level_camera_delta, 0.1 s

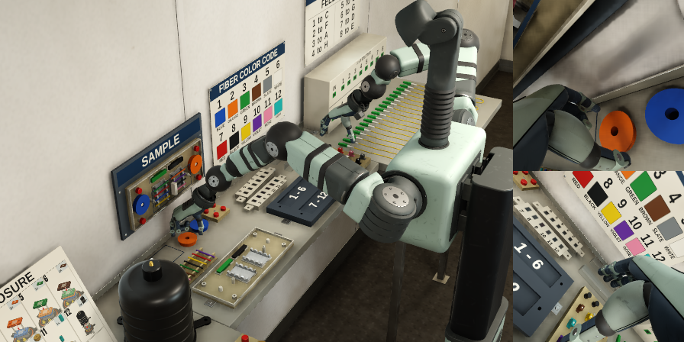R 218 1017 1863, 0 100 0, -85 0 52, 81, tips 13 -10 103, 18 89 104, 3 90 105, -11 90 102. L -217 1162 1596, 0 100 0, 100 0 6, 42, tips 12 -2 105, 12 -77 106, 5 -36 62, -8 -34 55. Base. Camera 1194, -1 52 85, 100 2 0

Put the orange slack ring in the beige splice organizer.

R500500500 L499504500500500500501t500499500i500500500m500500500r500500500 B500500500
